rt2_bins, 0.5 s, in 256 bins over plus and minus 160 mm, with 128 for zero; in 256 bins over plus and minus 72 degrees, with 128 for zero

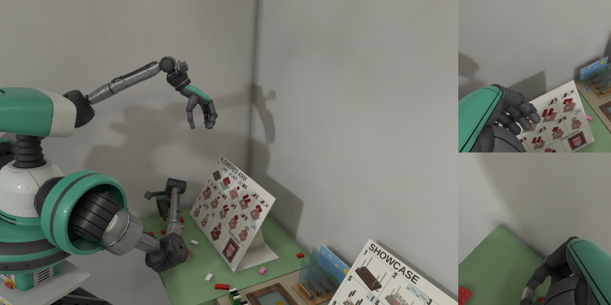R 543 18 52, 2 3 -100, 47 88 4, 4, tips 15 33 124, 16 58 125, 7 44 64, -9 41 57, -21 41 52. L 509 -197 500, -27 -22 -94, -82 57 10, 45, tips 15 -17 124, 21 -77 125, 4 -77 125, -13 -77 122, -28 -80 109. Base. Camera -427 -862 878, 79 47 -38, 52 -85 3

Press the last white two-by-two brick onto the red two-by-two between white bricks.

0 94 83 133 128 129 73 255 128 128 128 128 128 128 128 129 128 127 129 128 128 129 128 128 128 128 128 128 128 135 128 128 128 128 128 128 128 128 128 128 128 128 128 128 128 128 128 128
